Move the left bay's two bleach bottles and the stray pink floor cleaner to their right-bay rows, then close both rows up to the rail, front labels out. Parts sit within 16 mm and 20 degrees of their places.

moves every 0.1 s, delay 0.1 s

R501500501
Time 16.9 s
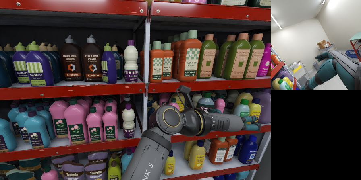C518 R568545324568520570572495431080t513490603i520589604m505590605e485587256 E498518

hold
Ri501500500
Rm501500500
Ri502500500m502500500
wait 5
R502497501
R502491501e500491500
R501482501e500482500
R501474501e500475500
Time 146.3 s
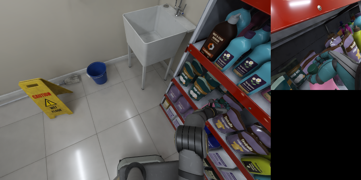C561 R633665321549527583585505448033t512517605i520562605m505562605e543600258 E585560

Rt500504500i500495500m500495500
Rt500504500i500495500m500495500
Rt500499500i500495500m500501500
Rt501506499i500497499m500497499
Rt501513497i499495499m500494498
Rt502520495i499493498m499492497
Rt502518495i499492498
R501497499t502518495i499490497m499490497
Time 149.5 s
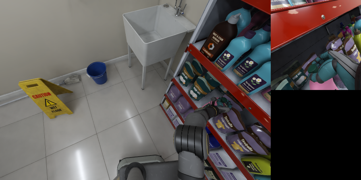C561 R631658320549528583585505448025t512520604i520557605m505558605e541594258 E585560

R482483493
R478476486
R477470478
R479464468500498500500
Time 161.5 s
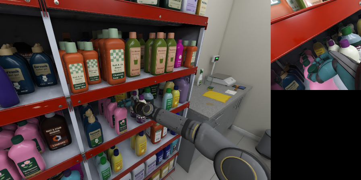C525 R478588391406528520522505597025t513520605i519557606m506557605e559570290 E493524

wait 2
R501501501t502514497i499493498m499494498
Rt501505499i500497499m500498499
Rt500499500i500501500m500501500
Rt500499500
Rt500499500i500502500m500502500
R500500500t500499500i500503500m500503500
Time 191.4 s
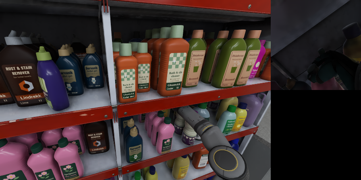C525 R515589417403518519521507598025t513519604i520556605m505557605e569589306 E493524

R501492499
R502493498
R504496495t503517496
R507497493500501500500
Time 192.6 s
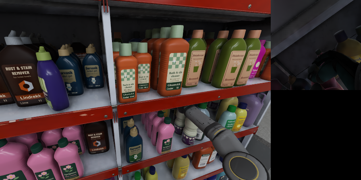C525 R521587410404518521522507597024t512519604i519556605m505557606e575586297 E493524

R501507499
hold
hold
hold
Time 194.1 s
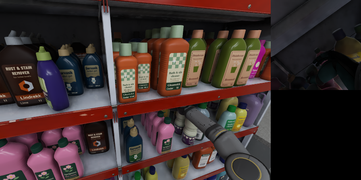C525 R521589410404518520522508597042t513510604i520565605m505566605e576587297 E493524

R504499501500502499500
R507499502500504497500t499499500
R510498502500506496500
R512499502500508495500t499500501
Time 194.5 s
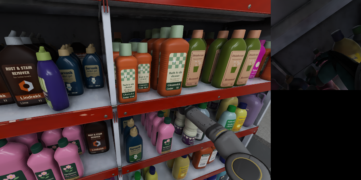C525 R523589410405520525526507596043t512510604i520565605m505566605e575585296 E493524

R515500501499510494500
R517503501500512492500t500501501
R517507501501514491500
R514508505503512490500t501502500
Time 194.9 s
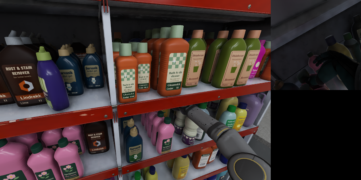C525 R529590411412529538541504591043t512510605i520565605m505566605e573579292 E493524

R508504511505507491500t501503500
R500499520507503493500
R494494528507501496500
R489491534508501500500
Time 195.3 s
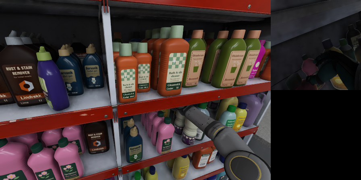C525 R531591418418533546546493588040t513513605i520565605m505566605e570580296 E493524

R486491537508502503500
R487493533507502505500
R490496524504502505500
R495498514502501504500
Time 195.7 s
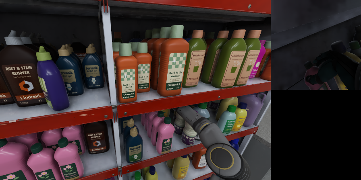C525 R526588430417526550548488587040t513513605i520565605m505566605e565587306 E493524

hold
R500500502
hold
hold
R499499503502501501500
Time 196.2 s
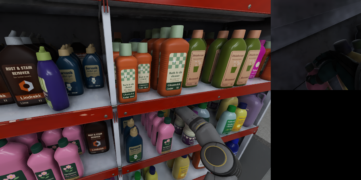C525 R526588431417524550549488587040t513513605i520565605m505566605e564588308 E493524

R498498507
R496498513502500503500
R494498518500498505500
R493502519498495507500
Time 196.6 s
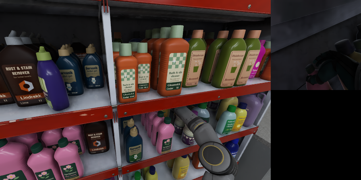C525 R525587435416521551549487586040t513513605i520565605m505566605e562592312 E493524

R491504516496493506500
R493505511495493504500
R495504506496495502500
R498502503
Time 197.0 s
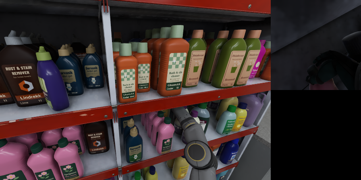C525 R522589440411518543542495590040t513513605i520565605m505566605e554599319 E493524

hold
hold
hold
Rt500503500i500497500m500497500
Rt500506500i500495500m500495500
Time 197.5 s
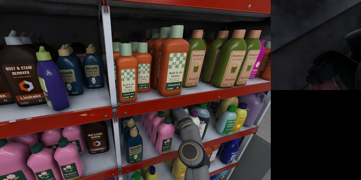C525 R521589440411518541541496591039t513513605i520565605m505565605e552600320 E493524

Rm500495500
Rt500506500i500495500m500495500
Rt500501500i500495500m500495500
Ri500495500m500495500
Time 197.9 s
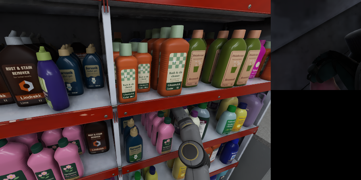C525 R521589440411518541541496591028t513518605i520559605m505559605e553600320 E493524

Ri501500500m500495500
Ri500501500m500497500
Rt500510498i500497499m500498499
Rt501517496i499493498m500495497
Rt502521494i499490497m500492496
R500496500i499491498
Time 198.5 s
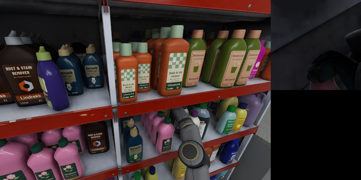C525 R521589440411518541541496591025t513519605i520557605m505557605e553600320 E493524

R500492499
R500492498m500491497
R501494494
R501497489500501501500
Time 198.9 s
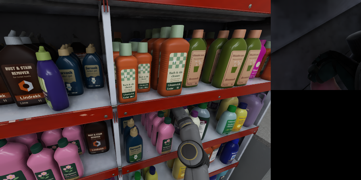C525 R521588440411518541541496591024t511520604i520557605m506557605e553599319 E493524

R501498484
R501497480500501500500
R501497477500501500500
R500497476
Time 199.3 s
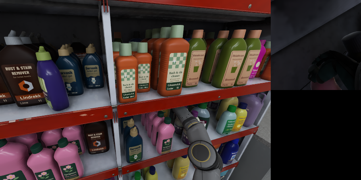C525 R521587434411517543543497590024t511520604i520557605m506557605e562592312 E493524

R500497477500499500500t505518495
R497496482500497500500
R495497486500495500500
R493498489500495500500
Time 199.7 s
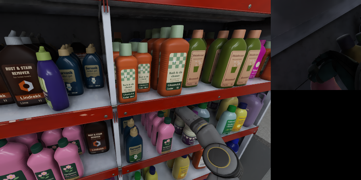C525 R521587427411517542542497591024t512520604i520557605m506557605e567588306 E493524

R492500490500495500500
R494499492
R496500494500498500500
R498503497
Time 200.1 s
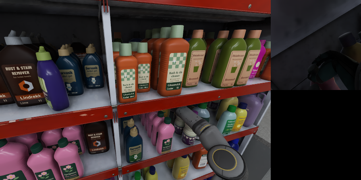C525 R518587423409517537537497593024t512520604i520557605m506557605e569589305 E493524

R499507498
R500506499
hold
R500500499
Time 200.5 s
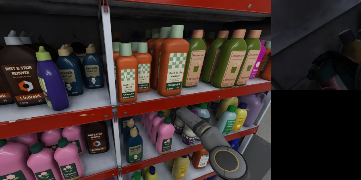C525 R518589423409517537537497593024t513520604i520557605m506557605e570590305 E493524

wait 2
R499500499t502509498i499495499m499495498
Rt499500500i499500500m500499500
Rt500499500i500501500m500501500
Rt500498500i500502500m500502500
Rt500498500i500502500m500502500
Rt500497500i500502500m500502500
Rt500494500i500505500m500506500
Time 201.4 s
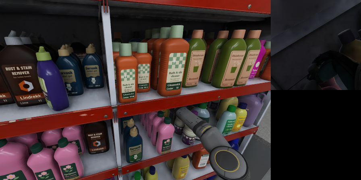C525 R517589423408517536536497593030t513518605i520560606m506560606e570590305 E493524

R500500500
R500500500t499495500i500503500m500503500
hold
R502500500
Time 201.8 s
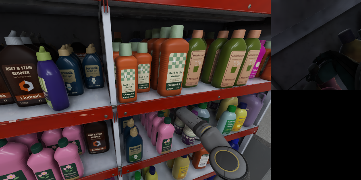C525 R517589423408517536536497593039t513513605i520564606m506565606e570590305 E493524

R505499500500501500500
R509499500500502499500
R512498499499503499500
R516498498499505498500t500500499
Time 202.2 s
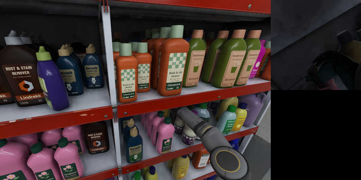C525 R520589423409518538538497592039t513512605i520564606m506565606e570589304 E493524

R522497496498507497500
R526497492498511497500
R529497487498515497500t500501501
R528498484498518499500t500502501
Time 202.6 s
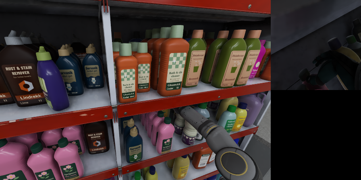C525 R529588421416522549550497587039t513513604i520564606m506565606e570582298 E493524

R525498483500519502500
R523498485502519504500t500495500i500506500m500506500
R521496488504519505500t500491500i500510500m500510500
R522494494505518506500t500491500
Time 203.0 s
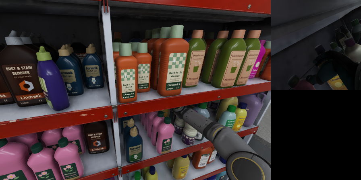C525 R539587416429518568569498572047t513510605i520569606m506569606e568573288 E493524

R524493500506518506500
R525492506506518506500e491496502
R522492510505517505500
R518493511504514504500
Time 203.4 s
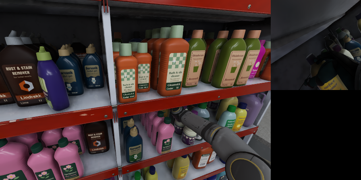C525 R548584417446507584584500555057t513505605i520574606m506574606e564571288 E493524

R512495509503510503500
R507497506502506502500
hold
hold
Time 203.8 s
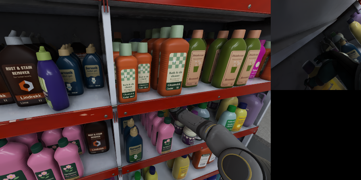C525 R552582420453503588588501547057t513505605i520574606m506574606e563571290 E493524

R500500500
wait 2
R501500505501500501500
R502499511502501503500
R503500521504501505500
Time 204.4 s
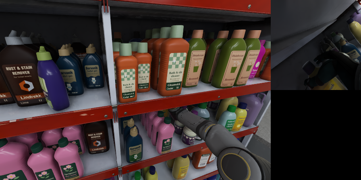C525 R552582422454502589589501546057t513504605i520574606m506574606e563573292 E493524

R502500527505500506500
R500501525504499506500
R498501518503499504500
R497500509
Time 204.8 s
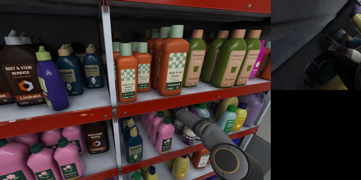C525 R552582430453494588588505547057t513504605i520574606m506574606e565580300 E493524

R499500504501500501500
R500500501
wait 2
Rt500502500i500498500m500497500
Rt500504500i500496500m500495500
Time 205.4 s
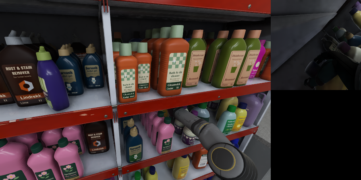C525 R552582431453493588588506547057t513505605i520574606m506574606e565581301 E493524

hold
Rt500504500i500496500m500495500
Rt500504500i500496500m500495500
Ri500495500m500494500
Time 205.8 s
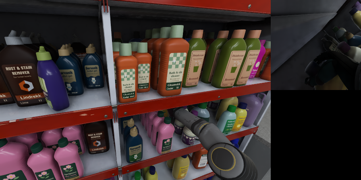C525 R552582431453493588588506547048t513509605i520570606m506569606e565581301 E493524

Rt500504500i500495500m500494500
Rt500504500i500495500m500494500
Rt500504500i500494500m500497500
Rt500504500i500494500m500500499
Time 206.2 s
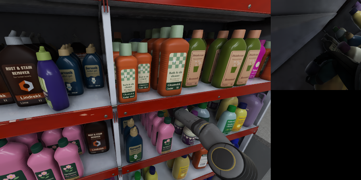C525 R552582431454493588588506547038t513513605i520564606m506563606e565581301 E493524

Rt500499500i500494500
Rt500505499i499496499m500495499
Rt501519496i499491497m499488497
Rt502531491i498485496m499483495
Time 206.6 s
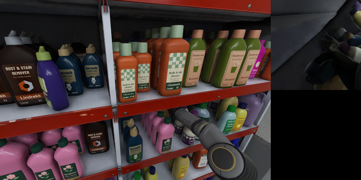C525 R552582431453493588588506547034t513514605i520560605m506562605e565581301 E493524

R500499499t503534488i498484495m499483493
R500496499t503534488i498483495m499482493
R500493499
R500493498i498483495
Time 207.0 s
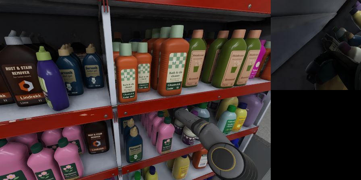C525 R551582431453493588588506547031t513516604i520559605m505561605e565580301 E493524

R499493495501499500500
R498494490501497500500
R496494486501496500500
R494495480500494499500
